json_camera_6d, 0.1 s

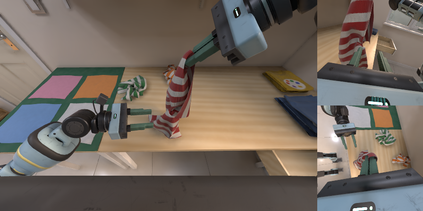R 79 -113 259, -58 25 78, -2 -96 29, 2. L -34 45 367, 98 -4 21, 16 76 -62, 45. Base. Head 0 52. Camera 1305, 0 -62 -78
{"right": {"position": [0.079, -0.113, 0.259], "rotation": [-0.816, -0.154, -0.558, -0.020, -0.956, 0.293], "gripper": 0.002}, "left": {"position": [-0.034, 0.045, 0.367], "rotation": [0.134, -0.645, -0.753, 0.163, 0.764, -0.625], "gripper": 0.045}, "base": [0.000, 0.000, 0.000], "head": [0.000, 0.899]}

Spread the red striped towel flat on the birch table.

{"right": {"position": [0.078, -0.096, 0.252], "rotation": [-0.815, -0.175, -0.553, -0.025, -0.942, 0.335], "gripper": 0.000}, "left": {"position": [-0.035, 0.058, 0.362], "rotation": [0.135, -0.643, -0.754, 0.147, 0.765, -0.626], "gripper": 0.045}, "base": [0.000, 0.000, 0.000], "head": [-0.001, 0.899]}
